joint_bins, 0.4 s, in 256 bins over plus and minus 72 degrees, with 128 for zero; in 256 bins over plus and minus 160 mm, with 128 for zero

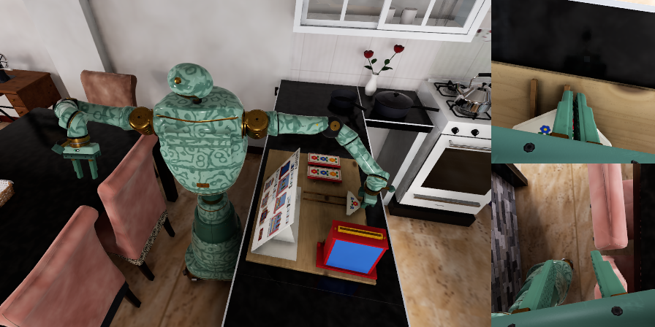R joints 55 99 -22 136 -114 112 5, 310 -381 365, 33 0 -94, 0 -100 0, 46. L joints 61 96 -107 57 -79 65 -168, 141 762 52, -10 3 -99, 97 -22 -11, 4. Torso joints 446. Base. Camera 980 252 1071, -73 -5 -68, -6 100 -1

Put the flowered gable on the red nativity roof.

128 128 128 128 128 128 128 106 128 130 131 130 125 130 128 0 128 128 128 128
